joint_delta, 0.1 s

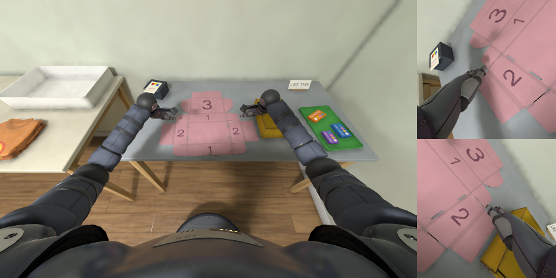R joints 42 26 -34 78 32 -85 11, 610 -241 816, -27 -16 -95, 94 18 -29, 30, tips 56 104 75, 27 143 97, 5 153 102, -18 145 98, -39 121 88. L joints 38 27 -34 85 30 -88 18, 587 238 815, -28 13 -95, -95 9 29, 29, tips 55 -104 75, 26 -142 99, 5 -154 102, -18 -145 98, -40 -122 87. Torso joints 692. Base. Head 0 55. Camera 122 0 1392, 57 0 -82, 0 -100 0

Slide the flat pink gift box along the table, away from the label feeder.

R492498498490496517498499t500500500i500500500m500500500r500500500l499503497 L492496497490494516499499i500498497m500500500r500500500l499498497 B500500500
